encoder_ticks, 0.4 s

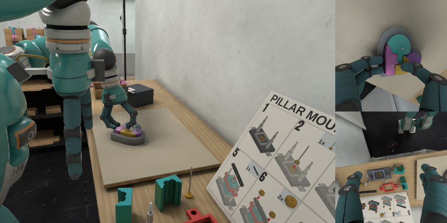R joints 26 123 34 120 134 -98 -39, 330 -290 230, 0 0 -100, 0 100 0, 126, tips 0 -75 146, 12 74 147, -12 74 147. L joints 124 72 -88 132 -90 68 50, 427 107 53, 21 -17 -96, 75 -60 27, 34, tips 0 28 130, 12 -23 131, -12 -23 131. Torso joints 387. Base. Camera 375 -671 437, 24 89 -38, 97 -24 5
2344,3452,2433,3412,3568,935,1600,126,0,-75,146,12,74,147,-12,74,147,3458,2870,1050,3549,1022,2818,2612,34,0,28,130,12,-23,131,-12,-23,131,387,0,0,2048

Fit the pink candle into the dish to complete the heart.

2343,3453,2433,3413,3568,936,1600,126,0,-75,146,12,74,147,-12,74,147,3529,2910,1095,3540,1166,2899,2560,33,0,25,130,12,-24,131,-12,-25,131,387,0,0,2048
